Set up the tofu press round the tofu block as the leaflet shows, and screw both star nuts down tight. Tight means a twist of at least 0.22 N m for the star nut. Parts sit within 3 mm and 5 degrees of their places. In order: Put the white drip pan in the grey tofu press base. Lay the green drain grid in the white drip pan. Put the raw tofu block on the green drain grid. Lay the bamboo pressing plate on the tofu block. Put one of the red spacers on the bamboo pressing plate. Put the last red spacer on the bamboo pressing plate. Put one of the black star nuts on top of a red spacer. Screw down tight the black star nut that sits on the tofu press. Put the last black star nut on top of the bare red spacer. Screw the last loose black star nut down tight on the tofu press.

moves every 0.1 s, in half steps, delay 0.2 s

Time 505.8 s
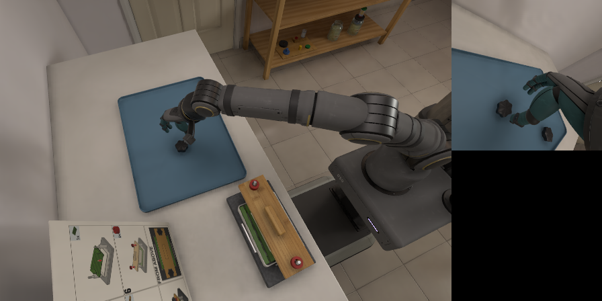C560 R471645347500600500412500548054t512506604i520573605m505572605e571592319

hold
hold
hold
hold
hold
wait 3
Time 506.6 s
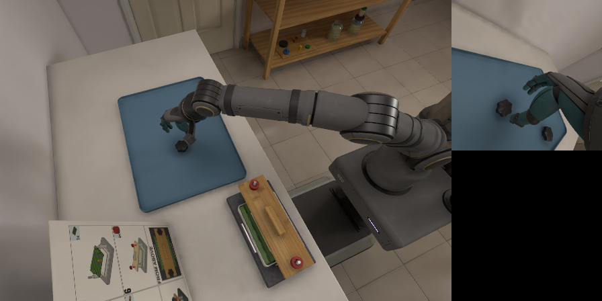C560 R470645347500600500412500548054t512506604i520573605m505572605e571592320

R500514500
R500532500500502500500
R500550498
R500558498
R500558498502502500500
R500552500
R498538500
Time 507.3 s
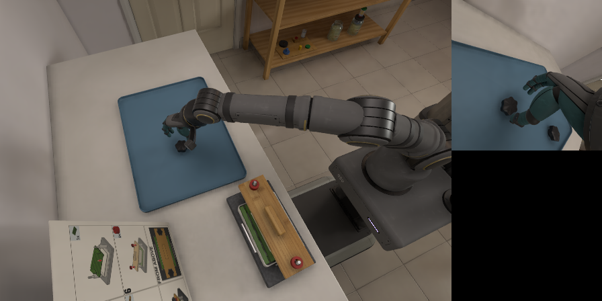C560 R470654347500600500413500549054t512506604i520573605m505572605e570594318

R500526500t501504500i500496500m500497500
R500514500t501510500i500491500m500492500
R500508500t500513500i500487500m500488500
Rt500512500i500489500m500488500
Rt500503500i499499500m500499500
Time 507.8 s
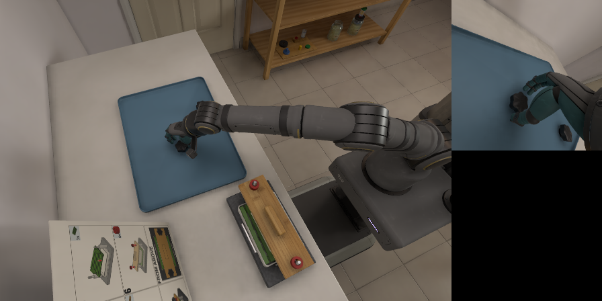C560 R470661347500600500413500549039t513513604i520565605m505566605e569596318

Rt501507499i499498500m500500499
Rt501511497i499496499m500498498
Rt501510498
Rt501511498i499492499m500494499
hold
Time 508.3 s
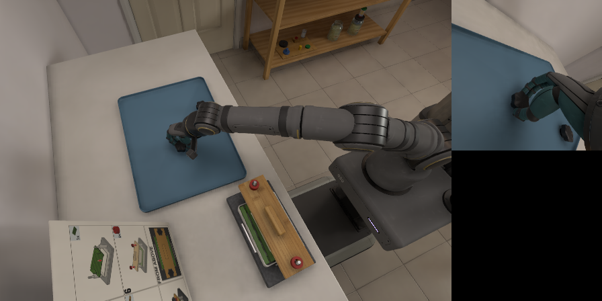C560 R470661347500600500413500549033t513518604i520563605m505563605e568596318

Ri499492499
hold
R502500498
Rt500507499i500495499m500498500
R502500498
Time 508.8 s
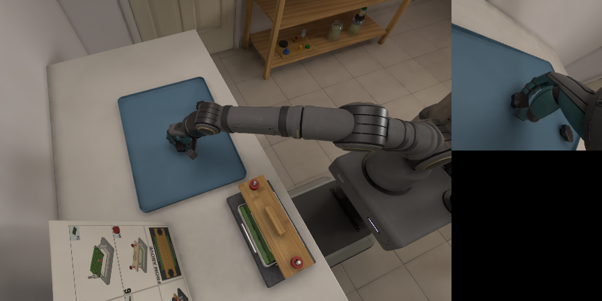C560 R470661347500600500413500549032t513517604i520562605m505561605e569596318

hold
Rm500497499
hold
hold
R505480495
R513460486500494500500
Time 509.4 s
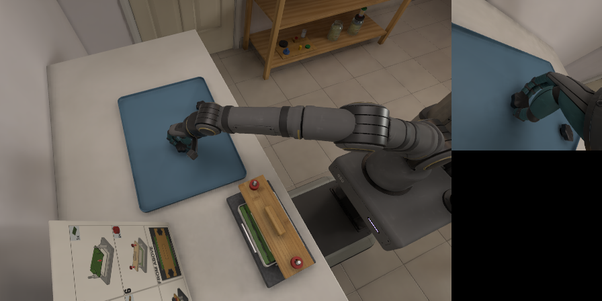C560 R471661347500600500413500549033t512517604i520562605m505562605e569596317

R533444463500476500500
R553444440498454500500
R566448424498430500500
R568454420500416500500t501509498i499494499
R566460422500408500500t501511498m500496499
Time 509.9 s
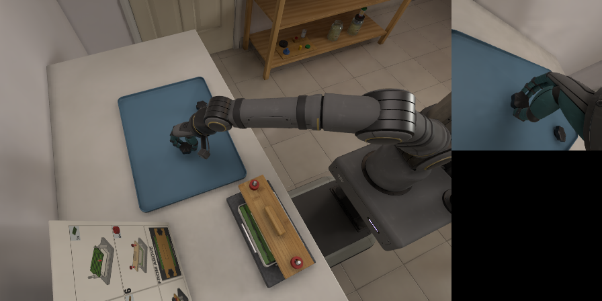C560 R480651336500600500402500521033t512517604i520562605m505562605e578583318

R563464426500404500500t501512498i499493499
R561466429500404498500
R558468433500404500500
R556470432498404500500
R556472434498404500500
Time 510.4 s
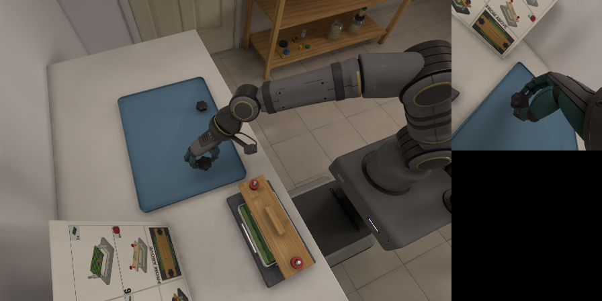C560 R493644321500600501409500458032t513517604i520562605m505562605e589572330

R554474434498404498500
R556476434498404498500
R556478434498404498500
R556478432498404498500
R558478433498404498500
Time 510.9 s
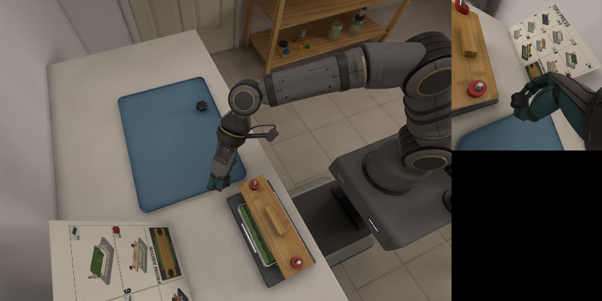C560 R506638305499600501467500405032t513517604i520562605m505562605e589573334

R558478433498404498500
R560480431498404498500
R561482429500404498500
R563482426500404498500
R564482424500404500500
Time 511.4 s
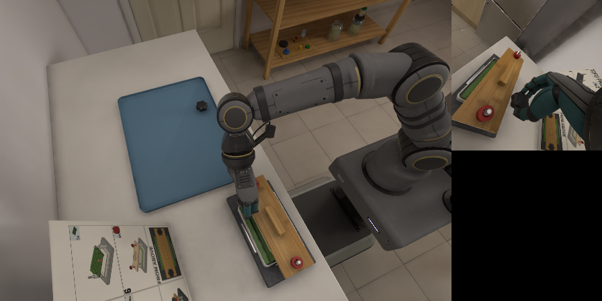C560 R518634291500600500532500405032t513517604i520562605m505562605e583577330

R569482418498406500500
R571484417500406498500
R573486415500412498500
R569490418500420498500
R558494433500438500500
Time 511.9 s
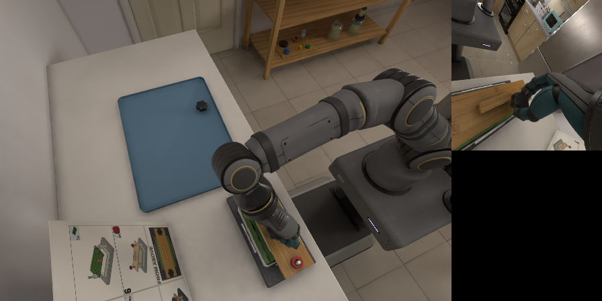C560 R533630273500600500587500451032t513517604i520562605m505562605e578582319

R545496449500456500500
R525498470500476500500
R512498488
hold
hold
